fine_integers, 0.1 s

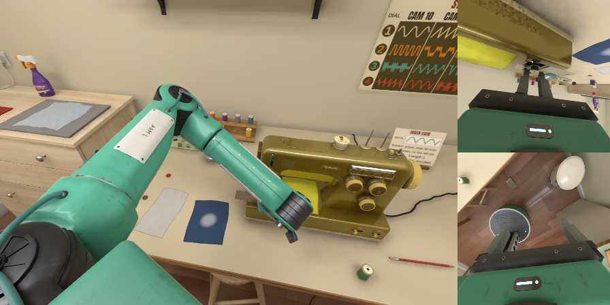R 403 -415 318, 0 0 -100, 0 -100 0, 110. L 575 225 100, 54 54 -64, -71 71 0, 19. Base. Head 36 39. Camera 124 49 661, 63 46 -63, 59 -81 0
40278,-41476,31802,-31404,-7,34,11000,57476,22536,9952,-8834,21257,4113,1901,0,0,0,6298,6809

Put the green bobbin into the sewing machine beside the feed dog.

40287,-41505,31787,-31412,-4,20,11000,57540,22464,9227,-8825,21257,4100,1471,-12,8,-3,6294,6809
